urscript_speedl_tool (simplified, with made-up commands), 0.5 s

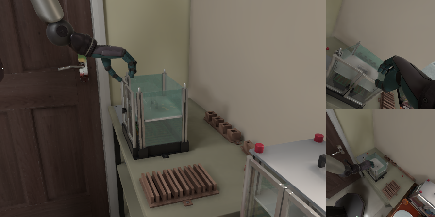R -133 227 916, 34 93 15, 88 -37 30, 25, tips 15 30 124, 21 70 125, 4 70 125, -12 67 122, -28 72 109. Base. Camera 506, 0 35 94, 100 1 0

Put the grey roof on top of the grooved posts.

speedl(in_tool([0.207, 0.067, 0.032, 0.16, 0.39, 0.06]), a=5)
rq_move(223)
set_thumb([0.001, 0.013, -0.003])
set_index([0.000, -0.011, -0.001])
set_middle([0.000, -0.008, -0.001])
set_ring([0.000, 0.000, 0.000])
set_little([0.000, -0.004, 0.000])
set_base([0.000, 0.000, 0.000])
